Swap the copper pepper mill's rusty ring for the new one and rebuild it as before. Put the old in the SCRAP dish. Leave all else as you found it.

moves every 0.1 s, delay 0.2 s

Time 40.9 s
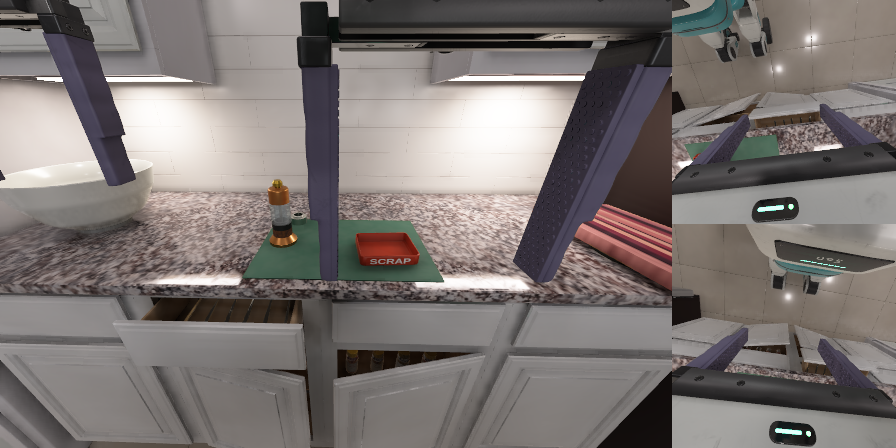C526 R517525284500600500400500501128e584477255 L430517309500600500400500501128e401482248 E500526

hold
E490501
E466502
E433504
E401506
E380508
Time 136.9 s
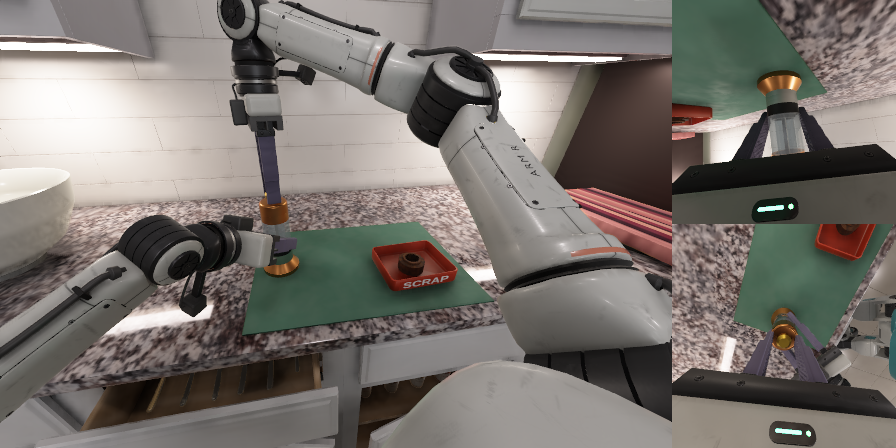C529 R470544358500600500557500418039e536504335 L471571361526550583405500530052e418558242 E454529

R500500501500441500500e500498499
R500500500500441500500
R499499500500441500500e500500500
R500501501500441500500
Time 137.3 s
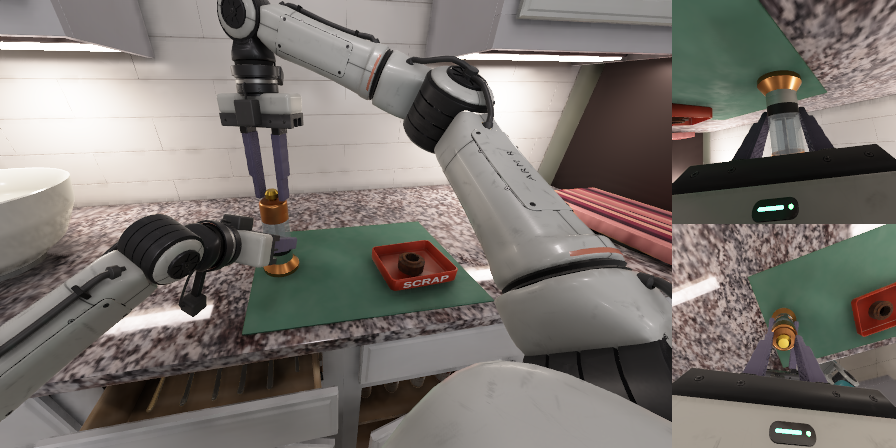C529 R470544358500600500600500492039e536505335 L471571361526550583404500530052e418558242 E454529

R500500500500445500462
R500501500500464500500
R499501500500489500500
R500500500500521500500e501495497
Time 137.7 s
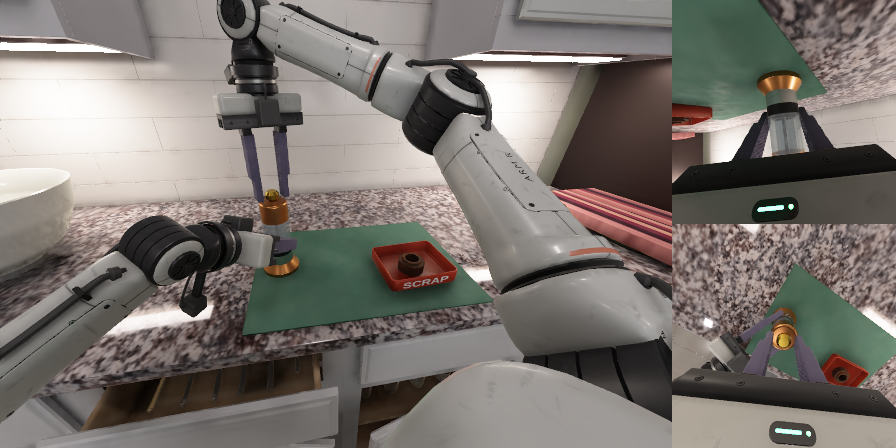C529 R470544358500600500574500568039e535507336 L471571361526550583404500530052e418558242 E454529

R500500500500546500500e503487493
R500500501500557500500
R500500501500559500500e502491495
R500500501500559500500
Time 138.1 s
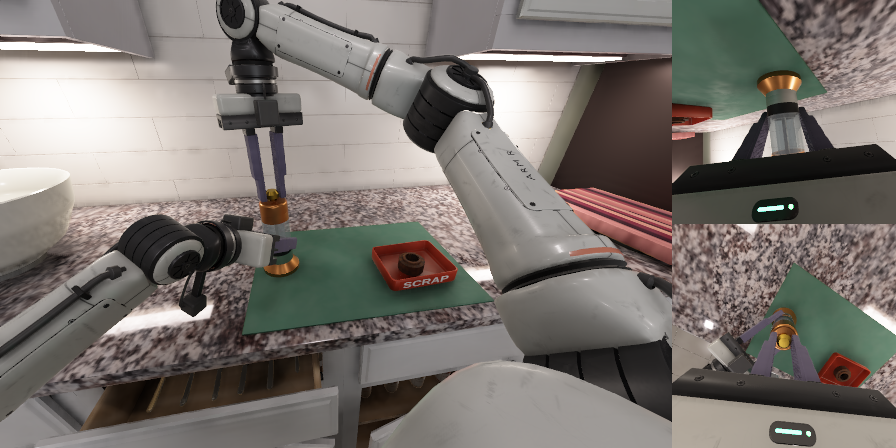C529 R470545358500600500594500534026e536504334 L471571361526550583405500530052e418558242 E454529

R500500501500559500500e502493496
R500500501500559500500
R500500500500559500500e501493495
R500500501500559500500
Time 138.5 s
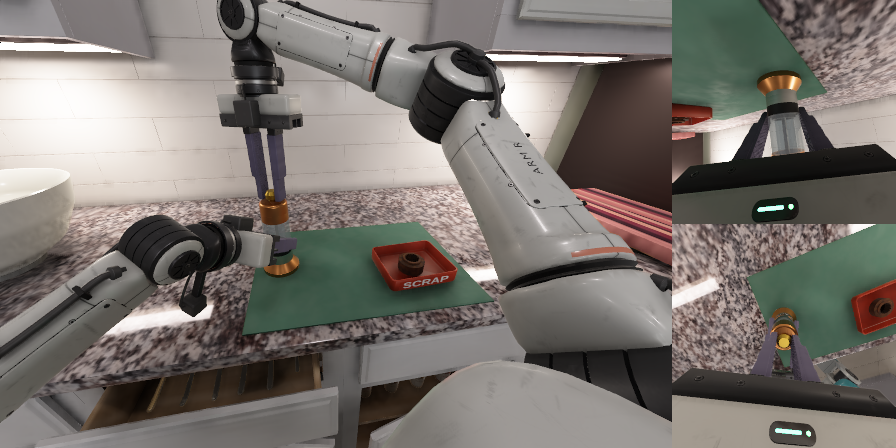C529 R470545358500600500585500448026e537501333 L471571361526550583405500530052e418558242 E454529

R500500501500559500500
R500500501500560500500e500492495
R500500500500560500500
R500500500500559500500
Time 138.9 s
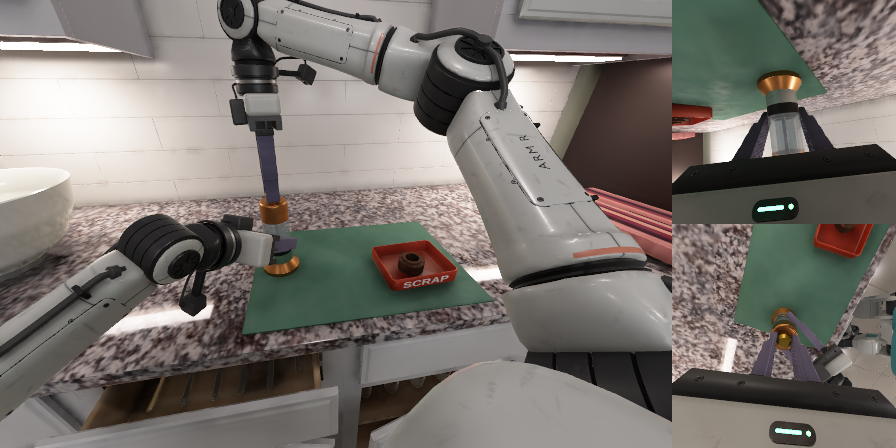C529 R470544358500600500513500401026e537498330 L471571361526550583405500530052e418558242 E454529

R500500500500558499500
R500500500500559499500
R500500500500559500500e499492494
R500500500500559500500
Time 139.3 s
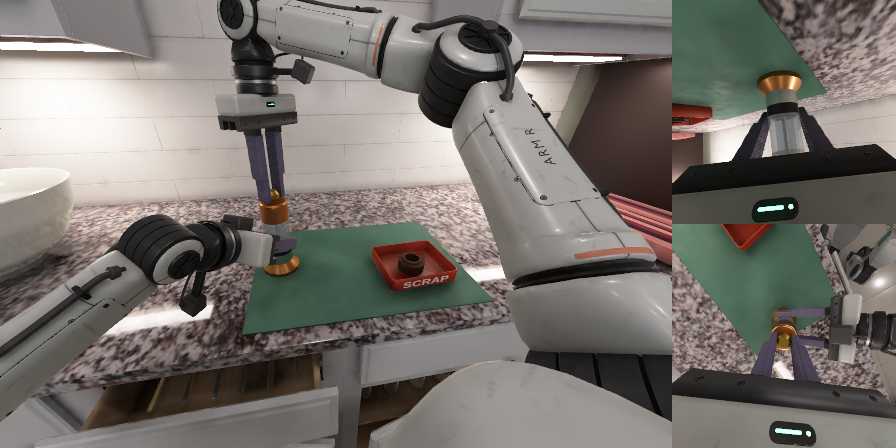C529 R470545358500600500423500436026e537496329 L471571361526550583405500530052e418558242 E454529

R500500500500559500500e499498499
R500500500500559500500
R500500500500559500500
R500500500500559500500e499501501
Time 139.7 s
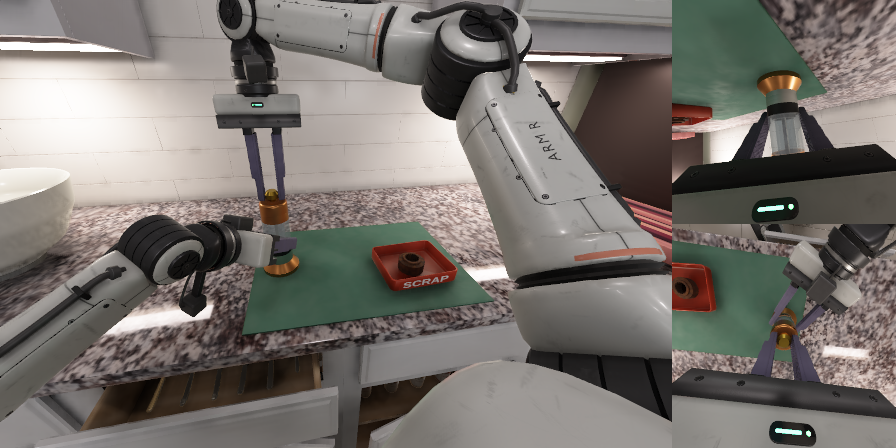C529 R470545358500600500400500508026e537494328 L471571361526550583405500530052e418558242 E454529

R500500500499555500512
R500500500499536500500
R500500500500515500500
R500500500500504500500
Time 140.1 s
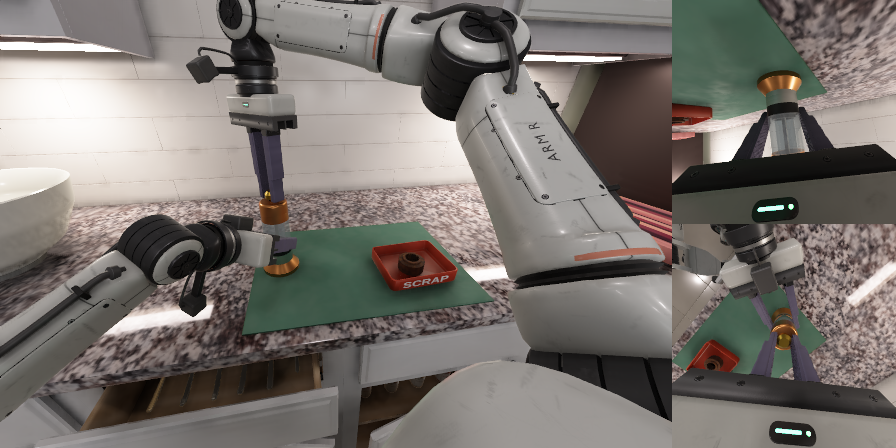C529 R470545358500600500438500578026e537494327 L471571361526550583405500530052e418558242 E454529

hold
hold
hold
hold
R500500501500475500500
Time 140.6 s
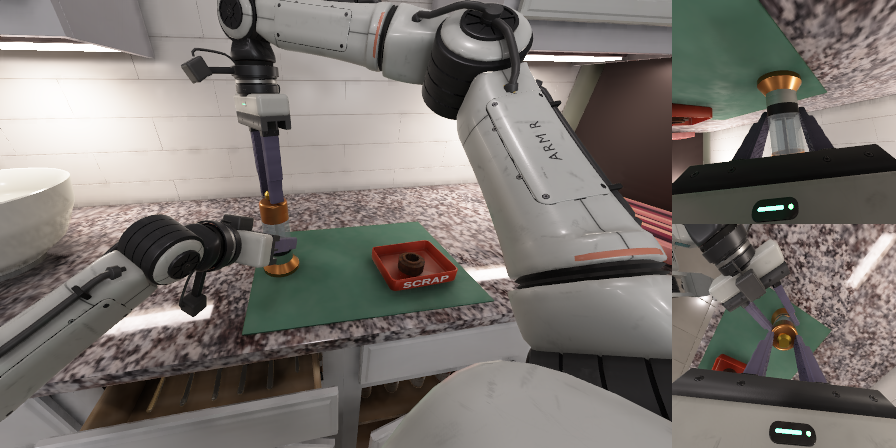C529 R470545358500600500444500583038e537494327 L471571361526550583405500530052e418558242 E454529

R500500501500450500500e500505504
R500501501500441500500
R500500500500441500500
R500500500500441500500e500506505
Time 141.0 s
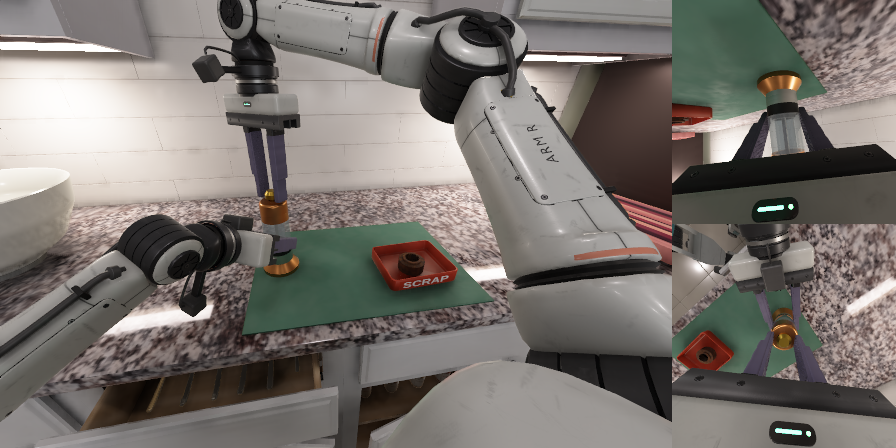C529 R470544358500600500407500537038e537496329 L471571361526550583405500530052e418558242 E454529

R499500500500441500500
R500500500500441500500
R501501501500441500500e500506504
R500500501500441500500
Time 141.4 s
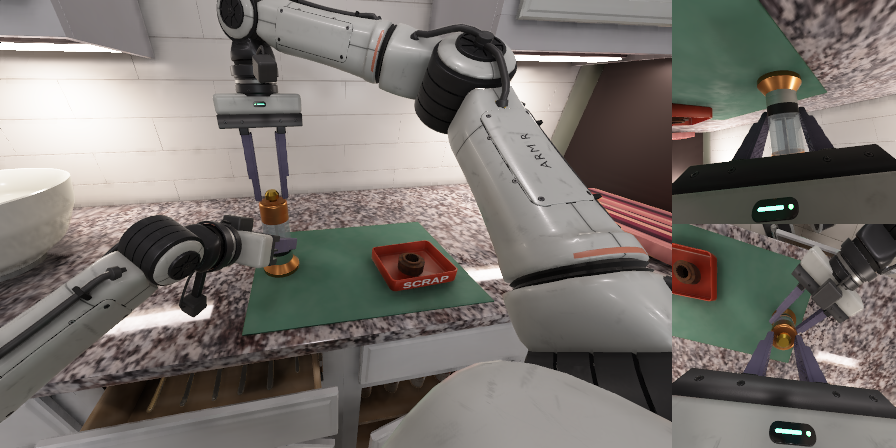C529 R470545358500600500413500451038e537499332 L471571361526550583405500530052e418558242 E454529

R499500500500440500500
R500501500500440500500e499505503
R500500500500441500500
R500499500500441500500
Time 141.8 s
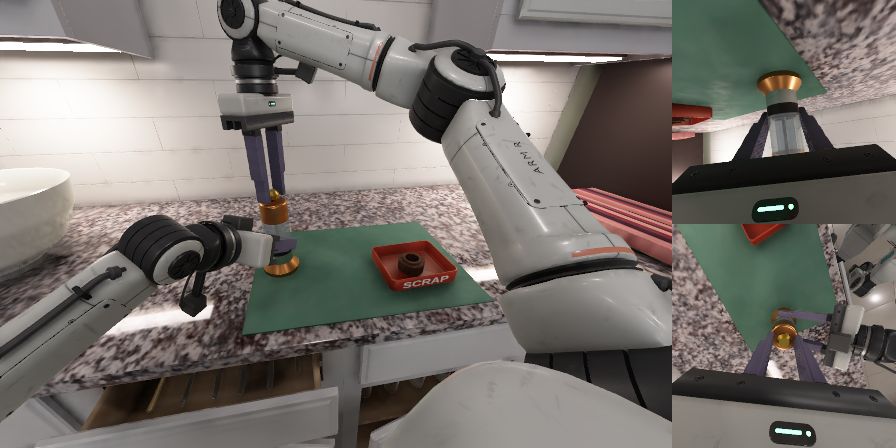C529 R470545358500600500484500401038e537502333 L471571361526550583405500530052e418558242 E454529

R500500501500441500500e500504502
R500501501500441500500
R500500500500441501500
R500500500500441501500e501504502
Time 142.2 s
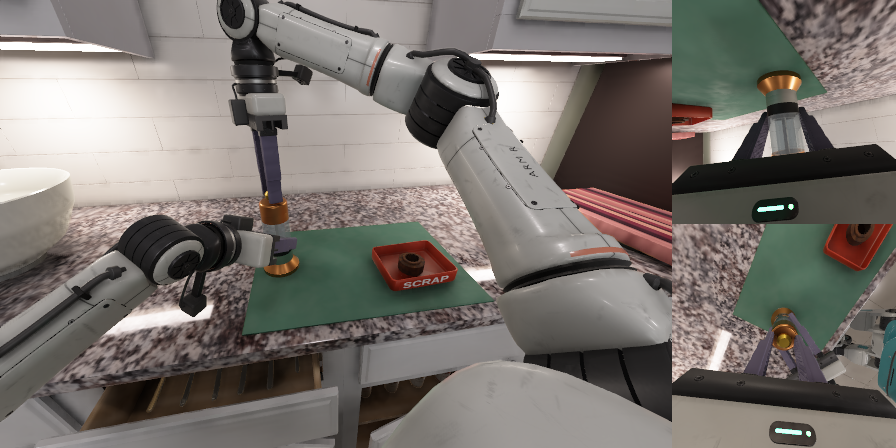C529 R470544358500600500566500425038e536504334 L471571361526550583405500530052e418558242 E454529

R500500500501444500462e501496498
R499500500501464500500
R499500500500489500500
R500501501499521500500e501497498
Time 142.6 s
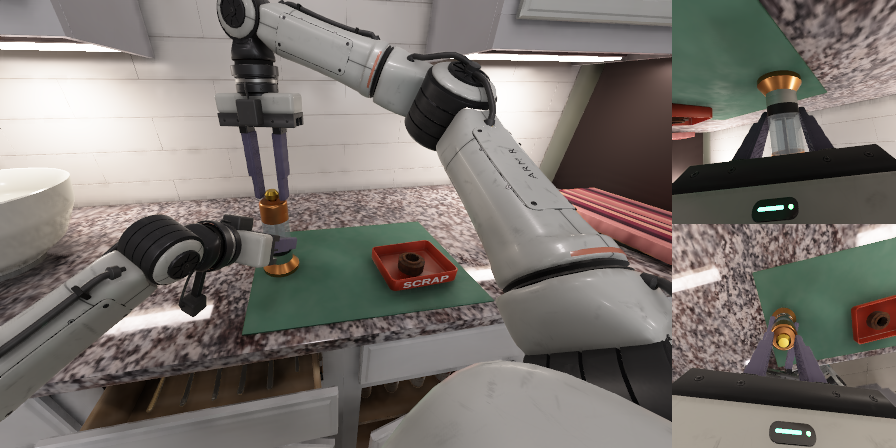C529 R470544358500600500600500490038e536504335 L471571361526550583405500530052e418558242 E454529

R500501500500546500500
R500501500500557500500
R500501501500559500500e501494496
R500501501500559500500
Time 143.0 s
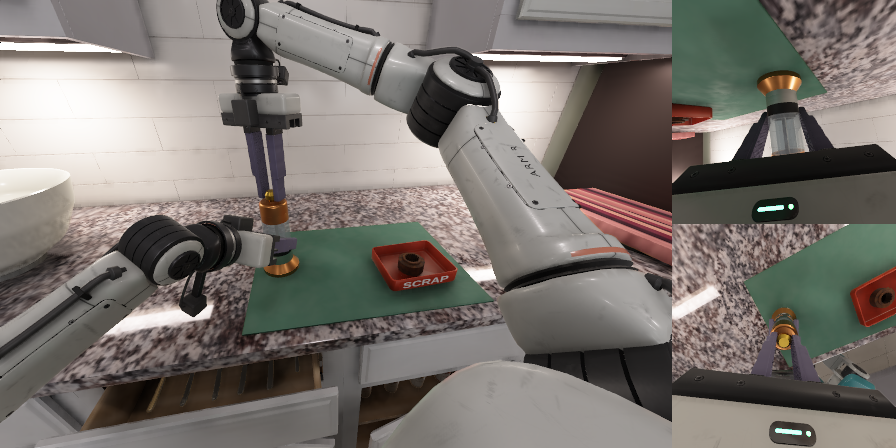C529 R470544358500600500580500440026e536503334 L471571361526550583404500530052e418558242 E454529

R500501500500559500500e501493496
R500501500500559500500
R500501500500555500500
R500501501500535500500e500495497
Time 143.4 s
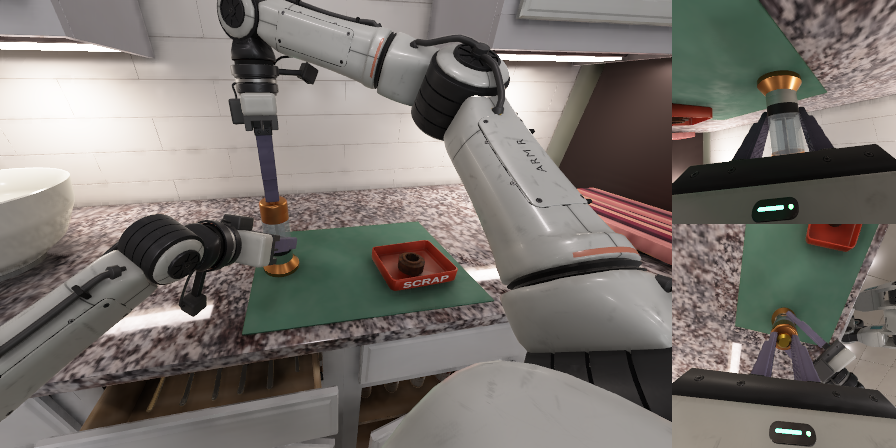C529 R470544358500600500504500400026e537500332 L471571361526550583405500530052e418558242 E454529

R500501501500514500500
R500501500500504500500
hold
hold
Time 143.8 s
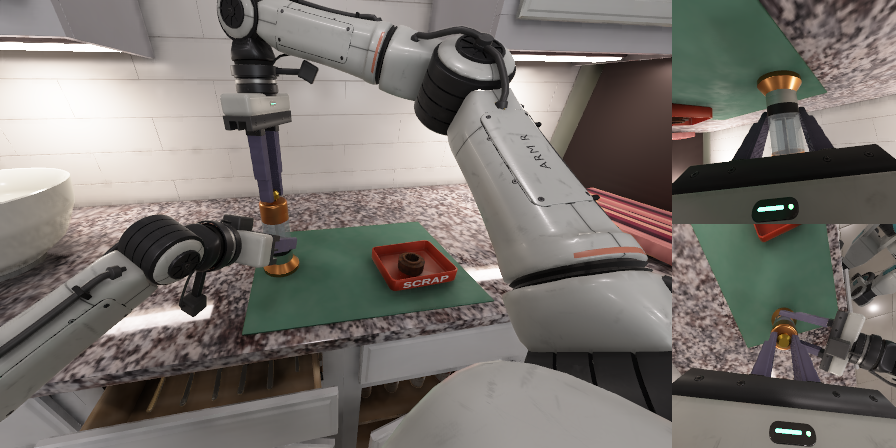C529 R470544358500600500471500404026e537499331 L471571361526550583405500530052e418558242 E454529

R500501501499524500500
R500501501499549500500
R500501500500558500500e500492495
R500501500500558500500
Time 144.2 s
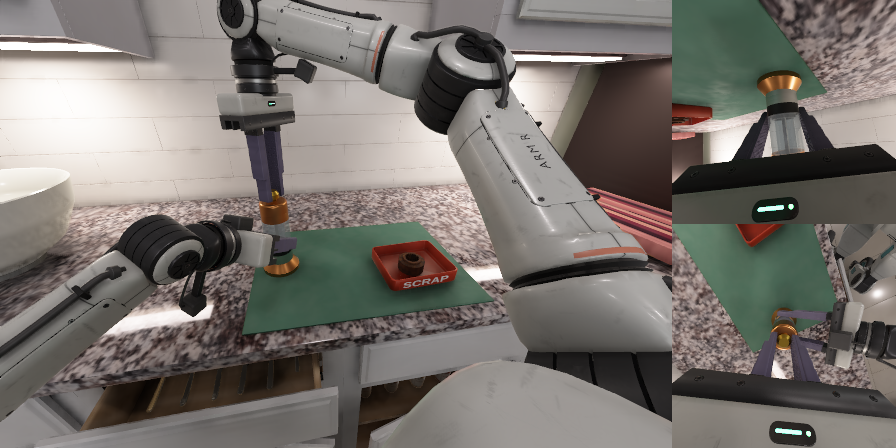C529 R470544358500600500439500420026e537498331 L471571361526550583405500530052e418558242 E454529

R500501500499559500500e499492494
R500501500499559500500
R500501500500559500500
R500501501500555500500
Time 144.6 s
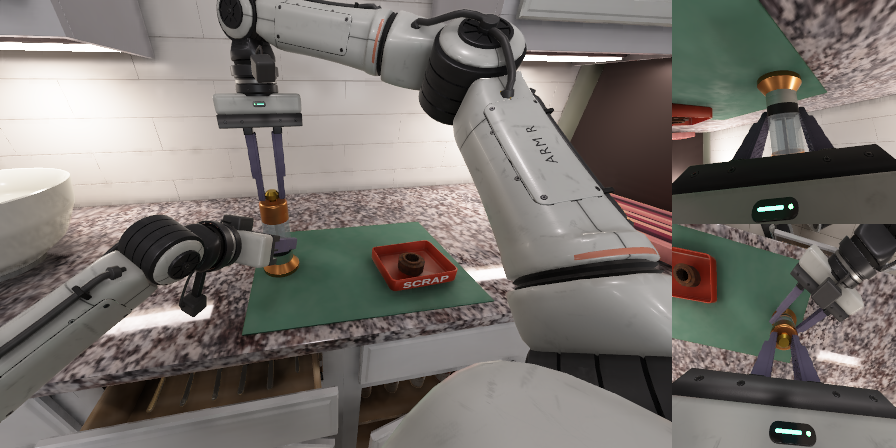C529 R470544358500600500400500496026e537495328 L471571361526550583405500530052e418558242 E454529

R500501501500536500500
R500501501500516500500
R500501501500506500500
hold
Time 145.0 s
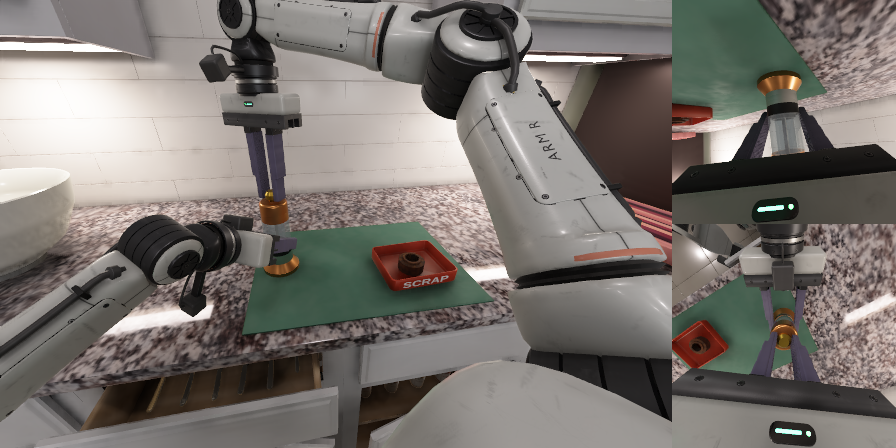C529 R470544358500600500412500548026e537494327 L471571361526550583405500530052e418558242 E454529

hold
R500501500500525500500e500502502
R500501500500550500500
R500501501500559500500
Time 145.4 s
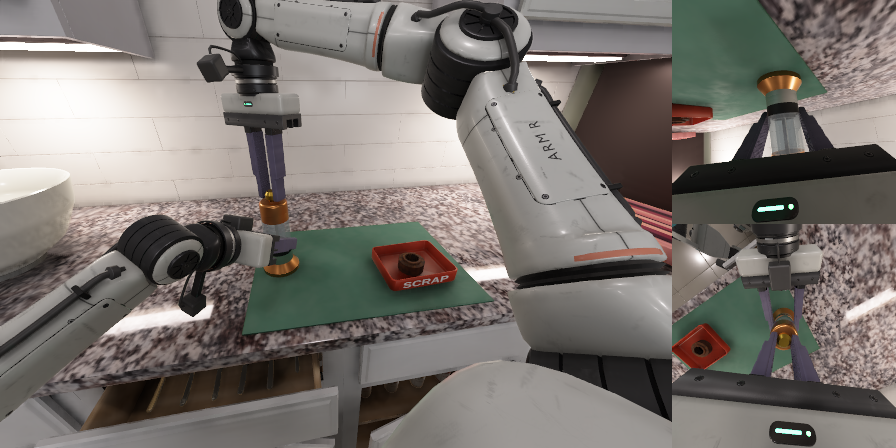C529 R470544358500600500420500561026e537494328 L471571361526550583405500530052e418558242 E454529

R500501500500555500500
R500501500500537500500
R500501501500517500500
hold
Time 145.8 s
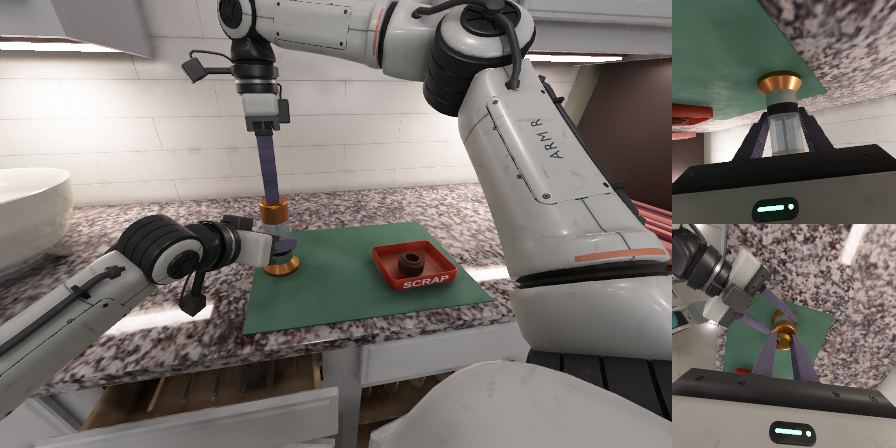C529 R470544358500600500480500598025e537493326 L471571361526550583405500531052e418558242 E454529

hold
R500501500500502500536 L499502500499499500538
hold
hold
hold
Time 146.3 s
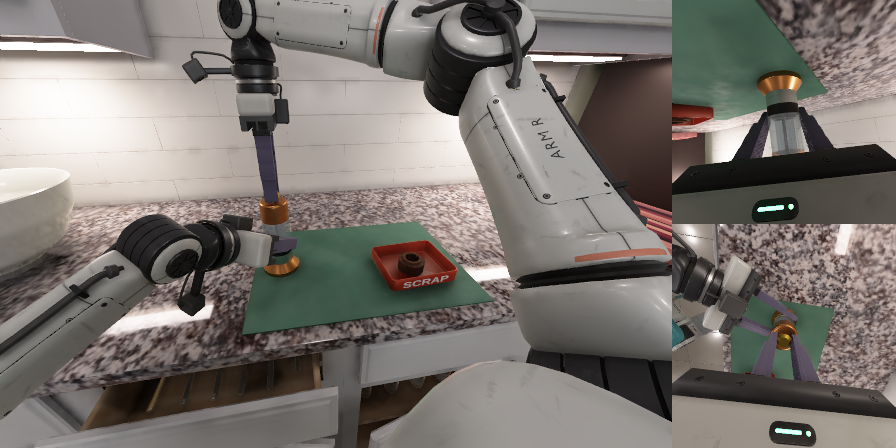C529 R470544358500600500484500599026e537493326 L471571361527550583405500531052e418558242 E454529

hold
hold
R500498500
R499494500 L499498496
